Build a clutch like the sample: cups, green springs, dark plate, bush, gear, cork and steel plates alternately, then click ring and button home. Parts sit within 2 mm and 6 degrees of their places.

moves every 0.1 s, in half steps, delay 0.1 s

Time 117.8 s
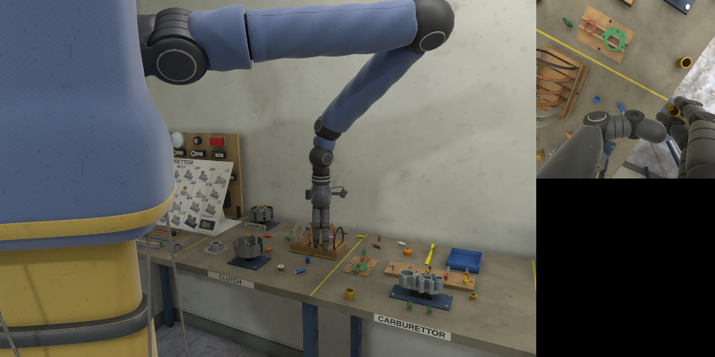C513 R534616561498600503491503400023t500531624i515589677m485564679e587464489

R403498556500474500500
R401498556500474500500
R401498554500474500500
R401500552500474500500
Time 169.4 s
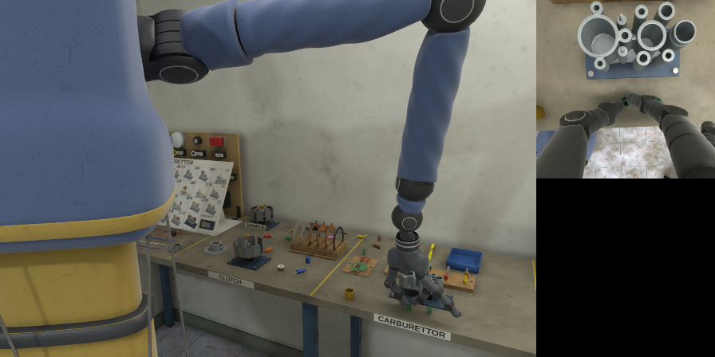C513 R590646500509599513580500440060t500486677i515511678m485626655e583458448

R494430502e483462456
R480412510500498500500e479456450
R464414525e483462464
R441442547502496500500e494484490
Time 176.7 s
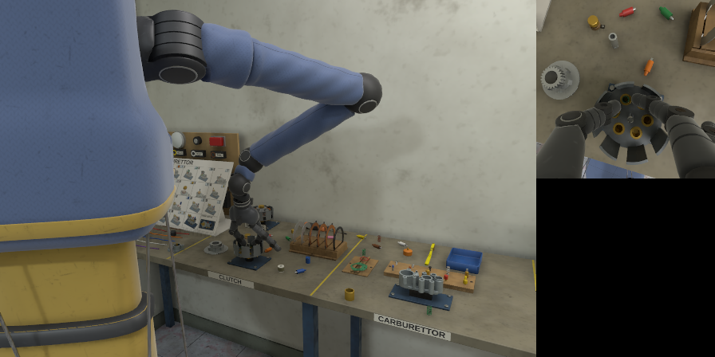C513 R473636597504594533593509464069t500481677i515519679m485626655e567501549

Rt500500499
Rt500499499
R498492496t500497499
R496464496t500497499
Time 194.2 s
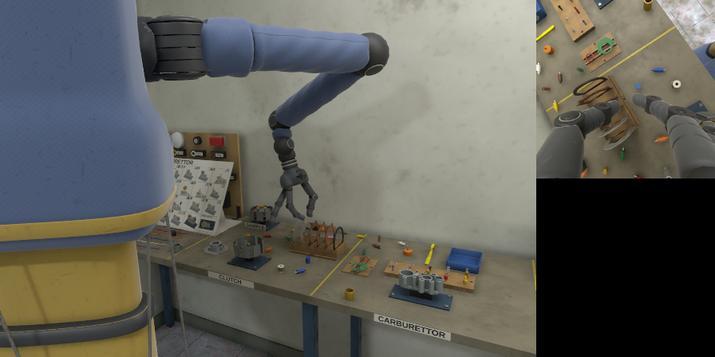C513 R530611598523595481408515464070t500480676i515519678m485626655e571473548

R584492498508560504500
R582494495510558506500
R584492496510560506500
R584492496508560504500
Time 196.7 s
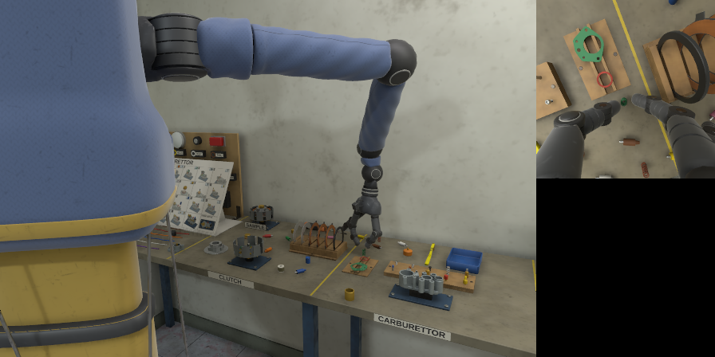C513 R583641597487599491445500583070t500480676i515519678m485626655e581481523

R500514498e494520516
R498510498
R498510496
R498504498
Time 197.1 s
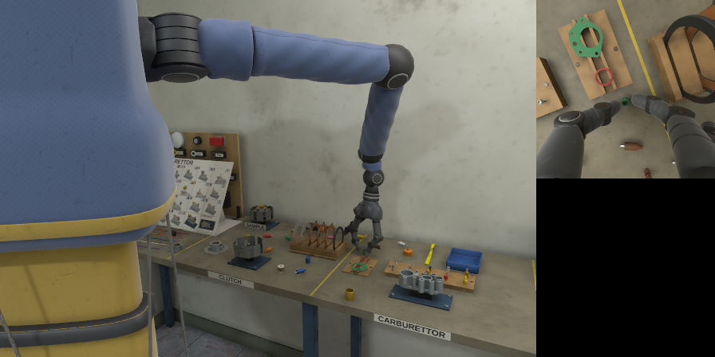C513 R584645597487599491445500583070t500480676i515519678m485626655e580484525

hold
hold
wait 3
R500496498
hold
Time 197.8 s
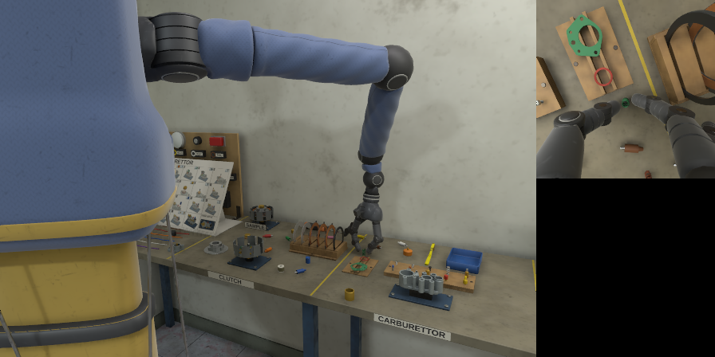C513 R584646597487599491445500583070t500480676i515519678m485626655e580484526

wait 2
Rt500506500i500492499
hold
Ri500492499
Ri500493499
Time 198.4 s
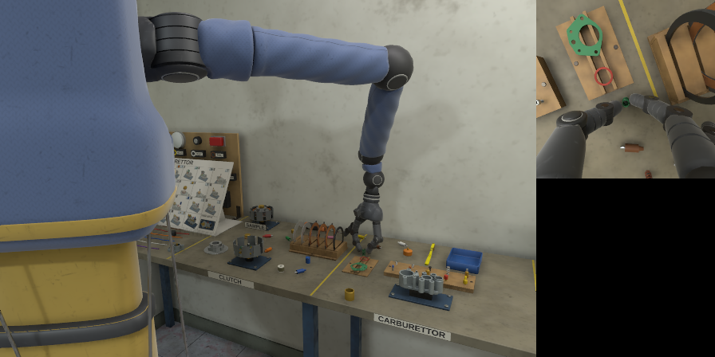C513 R584646597487599491445500583063t500484677i515514678m485626655e580484526

Rt500504500i500492499
Rt500505500i500491498
Rt500507499i500490496
Rt500508498i500488495
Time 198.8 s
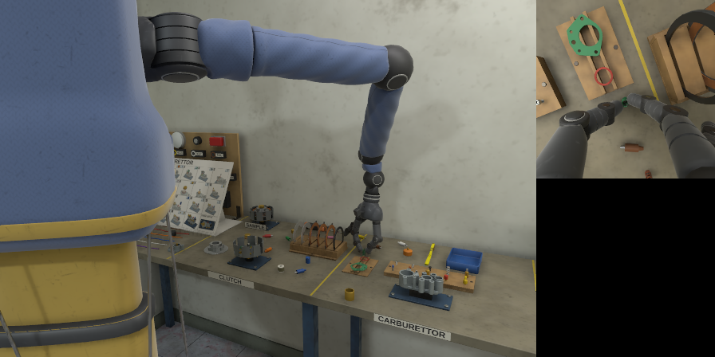C513 R584646597487599491445500583062t500485678i515511679m485626655e580484526

Rt500508496
Rt500509495
hold
hold
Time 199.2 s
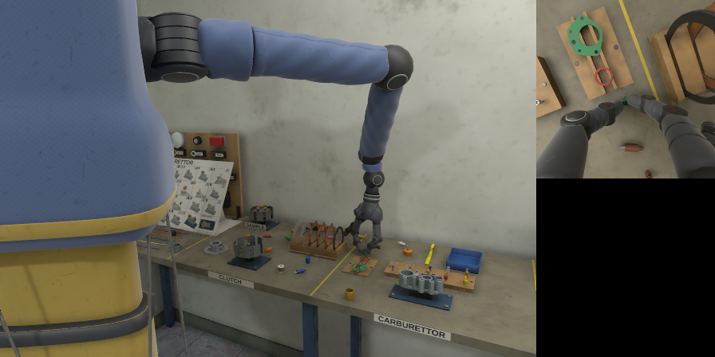C513 R584646597487599491445500583060t500486677i515511678m485626655e580484526

R498462498
R498426498
R498400496
R496388496
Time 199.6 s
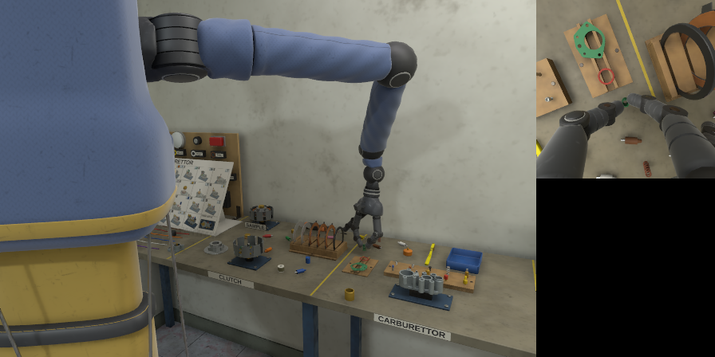C513 R585639597487599492445500583060t500486677i515511678m485626655e582481521

R496384496
R494388498
R480404500496492500500
R458426501496484500500
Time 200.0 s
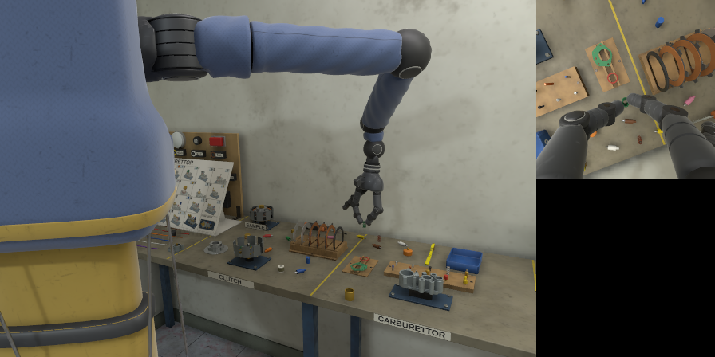C513 R584615597488599493445499583060t500486677i515511678m485626655e585476508

R436456501494474500500
R420482501494466500500
R410496500494462498500
R410498500494462498500e491496550
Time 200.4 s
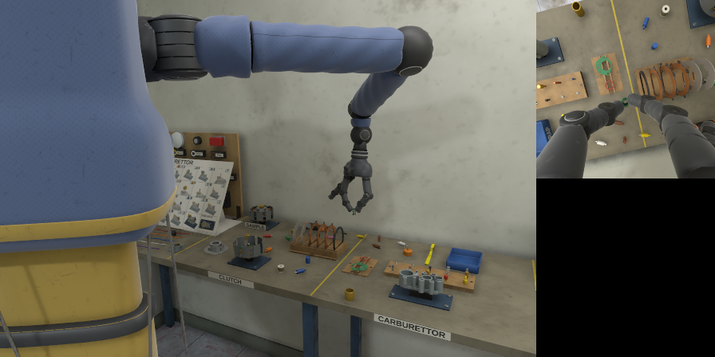C513 R572605597490599488430502572060t500486677i515511678m485626655e585475509

R408496500494462500500e489494556
R408496498494462500500
R410498498494462500500
R408496498494464500500
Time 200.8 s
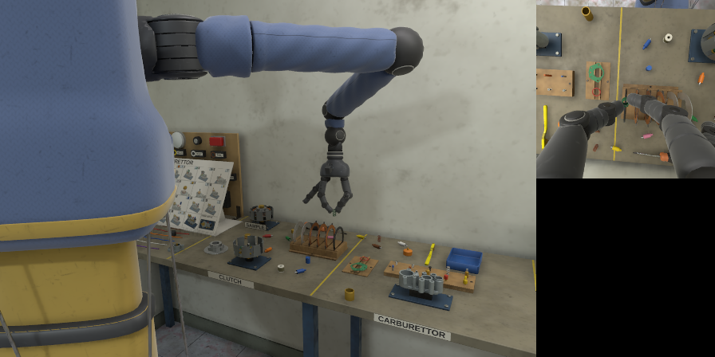C513 R553606597496598482413506549060t500486677i515511678m485626655e583474518

R410498498494464498500
R408498498494462498500
R408498496494462500500e475498570
R408496496496464500500
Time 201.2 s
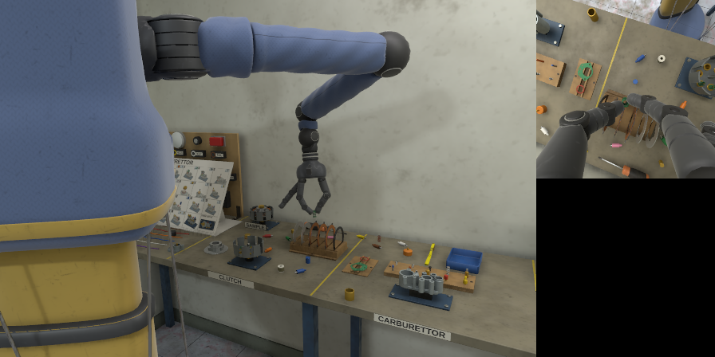C513 R534606596504597478403508522060t500486677i515511678m485626655e578475532

R408496496496464500500
R408498496494462500500e461488583
R410498496494462498500e454482589
R410496498496464498500e452486587
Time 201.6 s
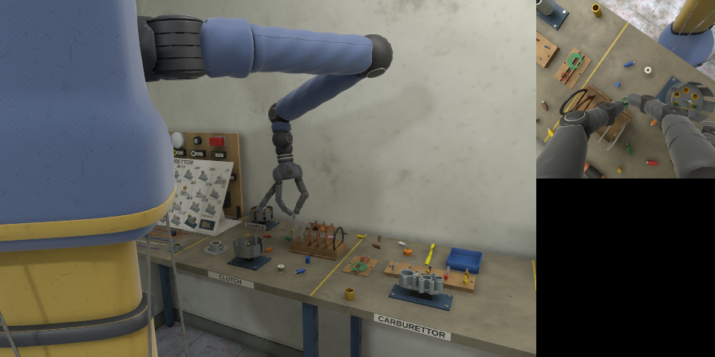C513 R514606596511597476401509493060t500486677i515511678m485626655e571473548

R408498494494464500500e444480587
R408498494494464500500e436478591
R408500494496464498500e436496585
R410498492496462498500e437500579
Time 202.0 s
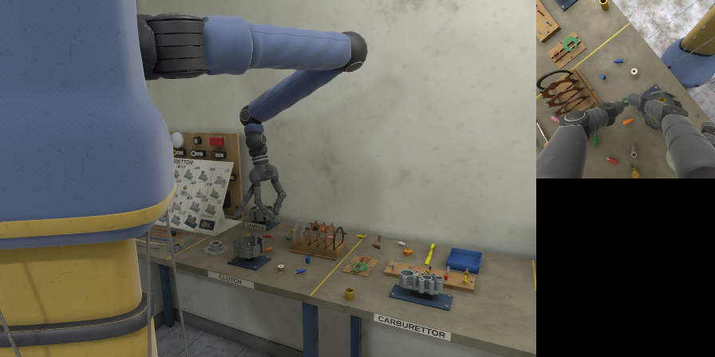C513 R495606595519595477407510465060t500486677i515511678m485626655e558469568

R416502493494462500500e425482583
R424516495494466500500e419486581
R446548495498478500500
R470578495500492500500
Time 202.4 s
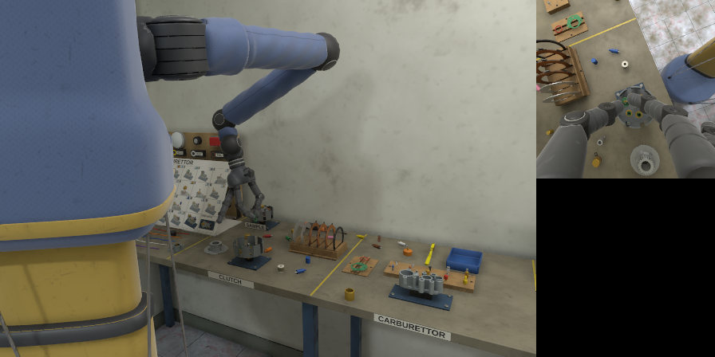C513 R478608594526594479420509440060t500486677i515511678m485626655e540467587

R492580496e478552518
R498562498e486538510
R498532498e500520500
hold
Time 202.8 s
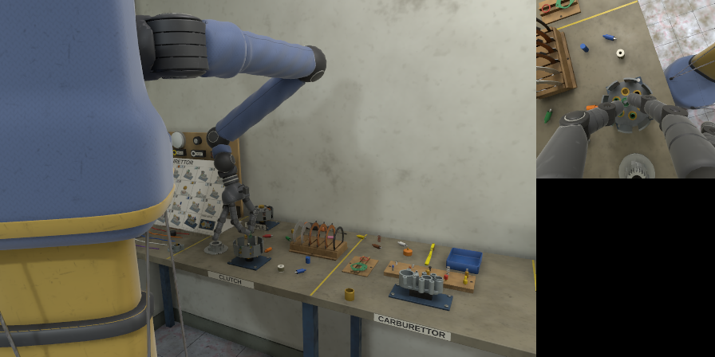C513 R474624594527594480423509437060t500486677i515511678m485626655e533476593

hold
hold
R512504488
R526512478
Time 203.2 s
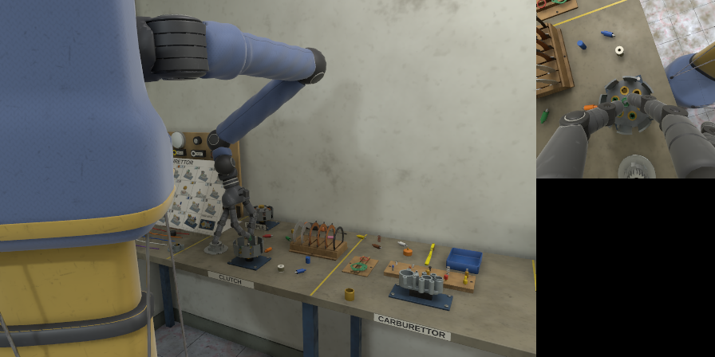C513 R474625594527594480422509437060t500486677i515511678m485626655e533477593

R524518480
R514524488
R504526494
R498524496
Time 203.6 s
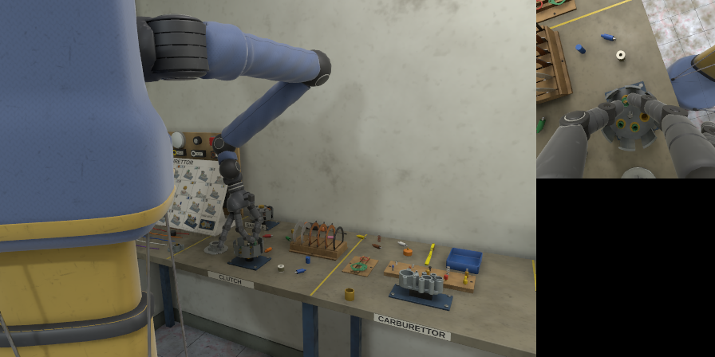C513 R479629591526594480422509438060t500486677i515511678m485626655e536480590

R496518498
R498512500
R498506498
R498504496
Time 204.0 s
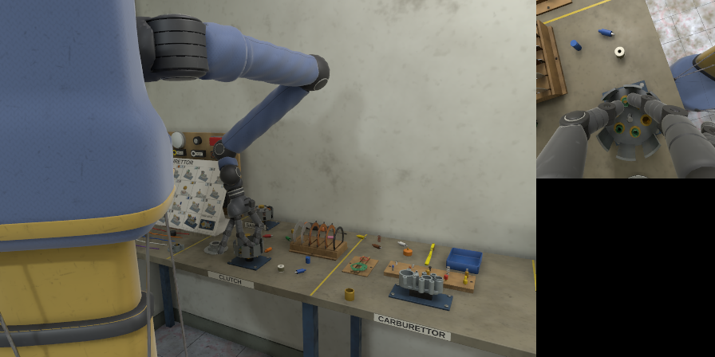C513 R479634591527594480422509437060t500486677i515511678m485626655e535483591

R498502498
R498502498
hold
R498500498
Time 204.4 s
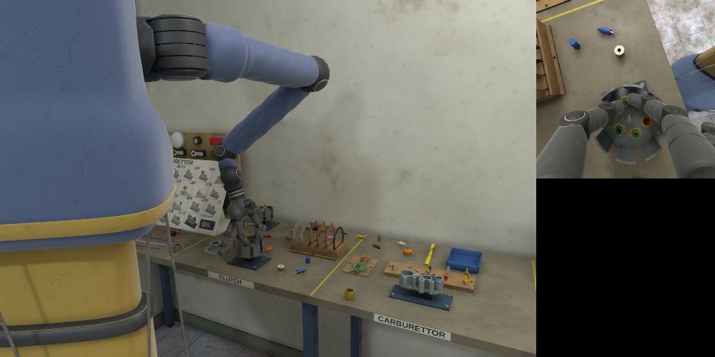C513 R479635590527594480422509438060t500486677i515511678m485626655e535484591

R498502498
R498502498e498498502
hold
hold
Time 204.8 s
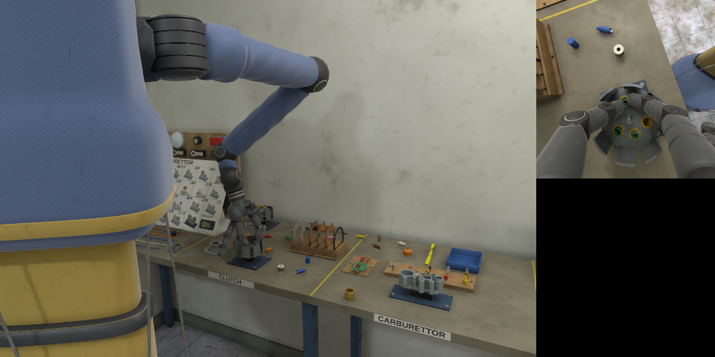C513 R479636590527594480422509438060t500486677i515511678m485626655e535484591

R498498498
hold
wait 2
Rt500492499i500506499
Rt500494498
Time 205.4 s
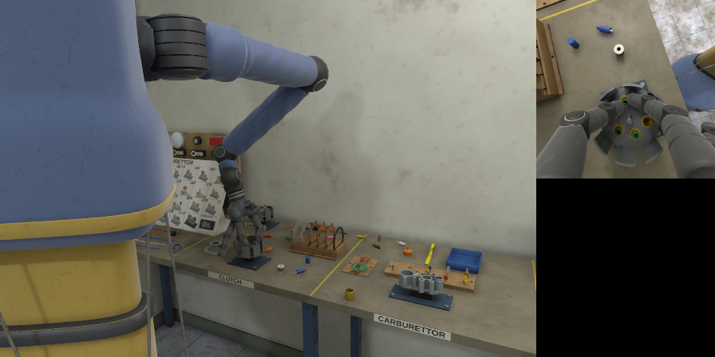C513 R479636590527594480422509438060t500486677i515511678m485626655e534484591

Rt500494498
Rt500496500i500506501
Rt500499501
Rt500501502i500506502
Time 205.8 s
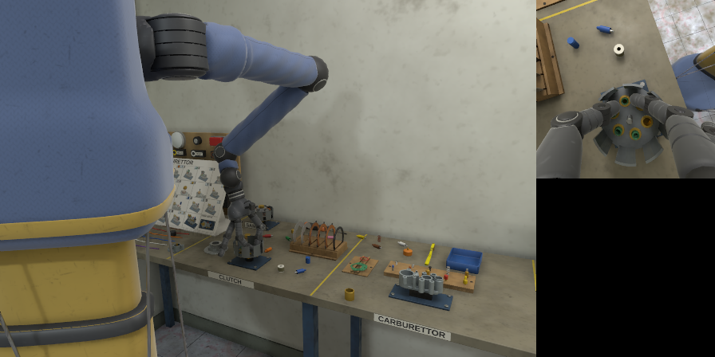C513 R479636591527594480422509438070t500479675i515516677m485626655e534484591

Ri500506503
hold
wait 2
R498464496i500503500
R498430496i500502499
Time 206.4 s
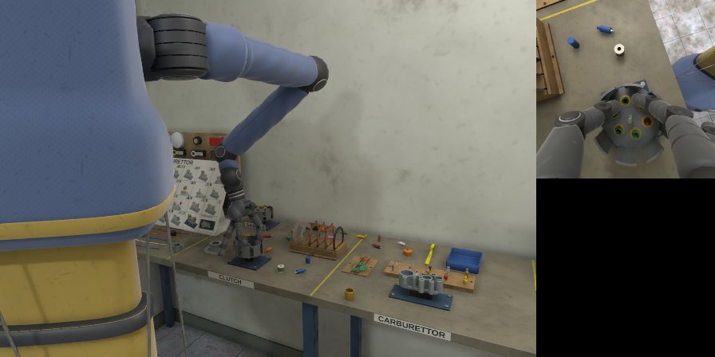C513 R479636591526594480422509437070t500480677i515519679m485626655e534484591

R498404496i500500499
R498400496i500498499e520442484
R498412498
R496434500
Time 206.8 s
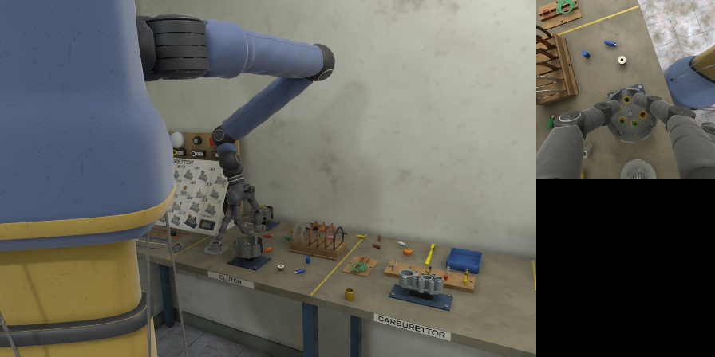C513 R479618590526595481422509438071t500480677i515520679m485626655e540473588

R498462500
R498486498
hold
hold
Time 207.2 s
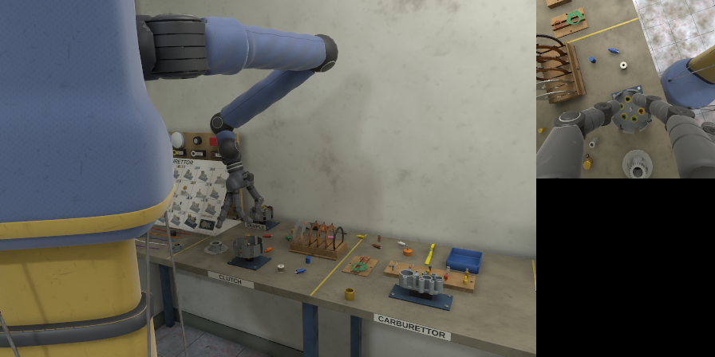C513 R479610590526595481422509437070t500480677i515519678m485626655e541468586

hold
hold
B503504500
B508512500
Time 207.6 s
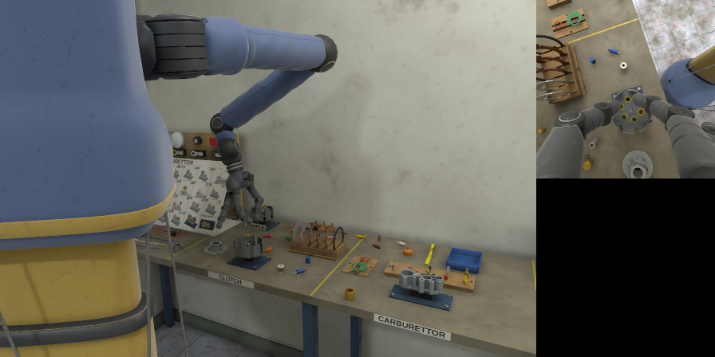C513 R479610590527594480422509437070t500480677i515519678m485626655e541468586

B514520500
B519527500
B523535500
B528541500
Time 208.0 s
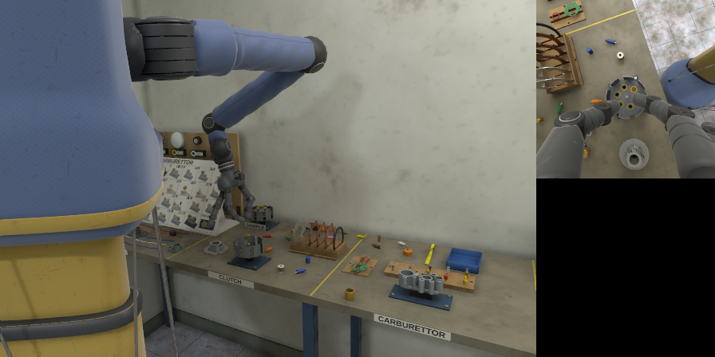C513 R468610597527594480422509438070t500480677i515519678m485626655e532468592

B532546500
B534551500
B536553501
B538555501
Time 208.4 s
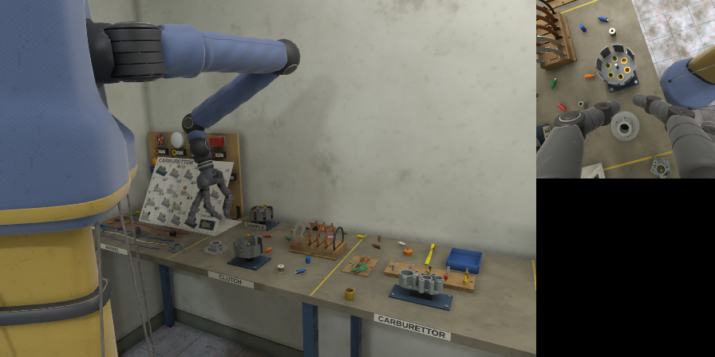C513 R446610609527594480422509437070t500480677i515519678m485626655e511468604

B539556501
B538556500
B537554500
B534550501
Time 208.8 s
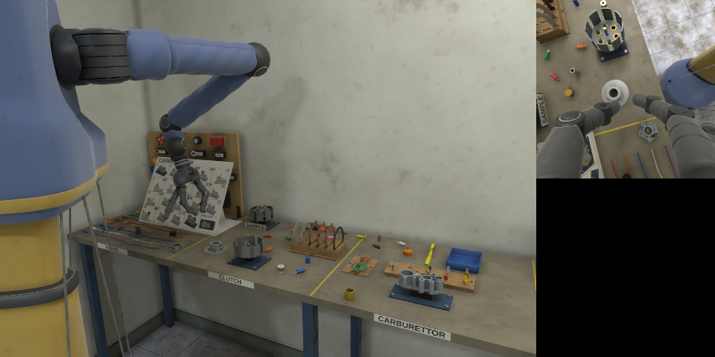C513 R421610624527594480423509437070t500480677i515519678m485626655e486468618

B531545501
B527540500
B523534500
B518527500
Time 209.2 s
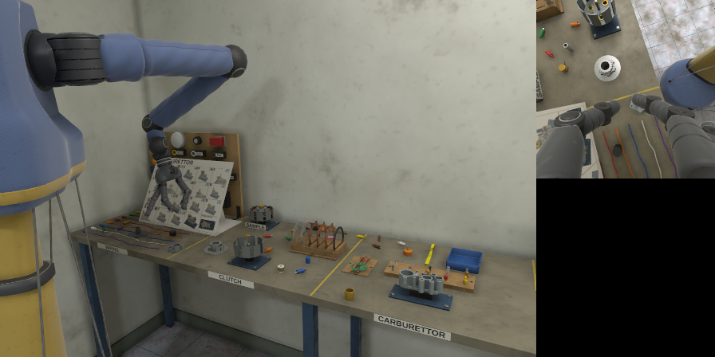C513 R401610636527594480423509437070t500480677i515519678m485626655e466468630

B513519500
B507510500
hold
hold
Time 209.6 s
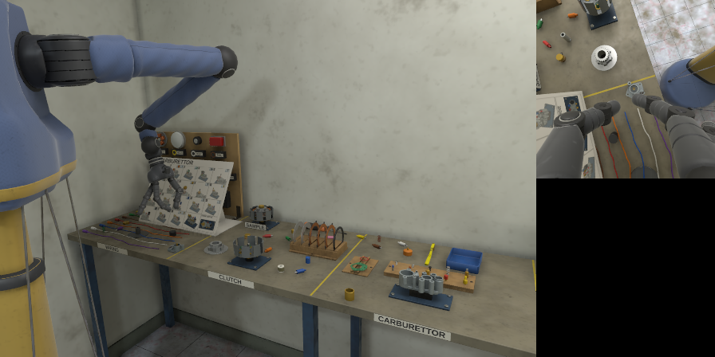C513 R393610640527594480423509437070t500480677i515519678m485626655e457468635

hold
hold
hold
hold
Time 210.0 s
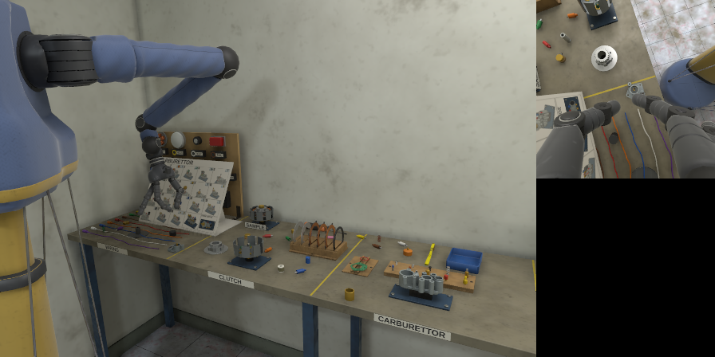C513 R394610640527594480423509437070t500480677i515519678m485626655e456468636

hold
hold
R472504511502506502500
R441510529502514502500
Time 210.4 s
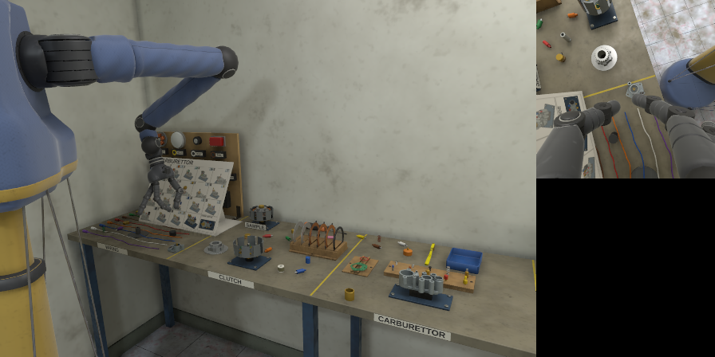C513 R393610640526594480422509438070t500480677i515519678m485626655e456468636

R419514541502518502500
R409516546504520504500e441522547
R405518548506520504500e439520545
R407518546506520504500e443524539
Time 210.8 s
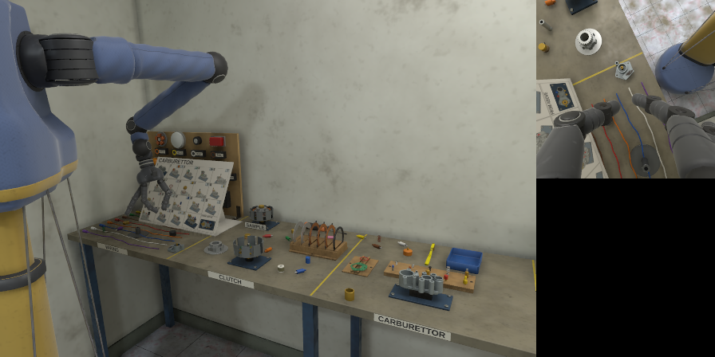C513 R376614650522595479414509449070t500480677i515519678m485626655e445472645

R409518544504522506500e447526533
R409516546506522506500e443524533
R409518548506520504500
R407520546506520504500
